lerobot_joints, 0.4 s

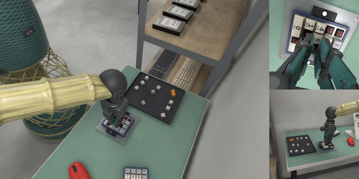R joints 115 40 55 104 105 69 -29, 743 -183 53, 0 0 -100, 99 -10 0, 13. Torso joints 540. Camera 905 -425 658, -21 55 -81, 92 40 3
{"j1.pos": 115.3, "j2.pos": 40.0, "j3.pos": 55.3, "j4.pos": 103.8, "j5.pos": 105.4, "j6.pos": 69.2, "j7.pos": -28.9, "grip.pos": 12, "t1.pos": 540.2}

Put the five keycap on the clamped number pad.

{"j1.pos": 115.1, "j2.pos": 40.0, "j3.pos": 55.3, "j4.pos": 103.9, "j5.pos": 105.3, "j6.pos": 69.0, "j7.pos": -28.9, "grip.pos": 25, "t1.pos": 540.1}
